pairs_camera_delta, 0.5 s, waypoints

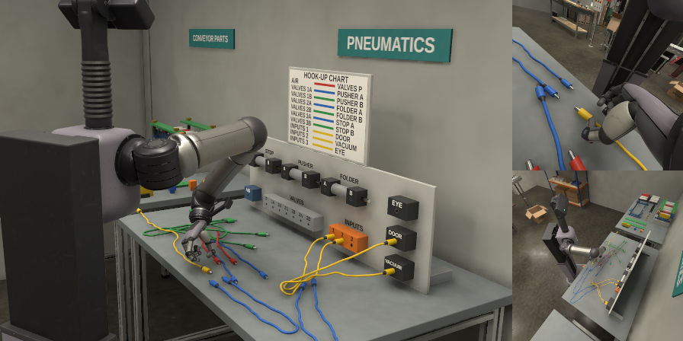R -141 245 1612, 36 92 -13, -67 16 -73, 16, tips 14 20 91, 14 59 91, 5 36 62, -8 34 56. Base. Camera 1488, 1 -97 -23

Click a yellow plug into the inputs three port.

position x=+7 y=+28 z=-4 rotation rx=-0.1 ry=+8.6 rz=+2.1 grip=+1 thumb thumb_x=+0 thumb_y=+0 thumb_z=+0 index index_x=+0 index_y=+0 index_z=+0 middle middle_x=+0 middle_y=+0 middle_z=+0 ring ring_x=+0 ring_y=+0 ring_z=+0 | base forward=+0 left=+0 turn_left=+0.0
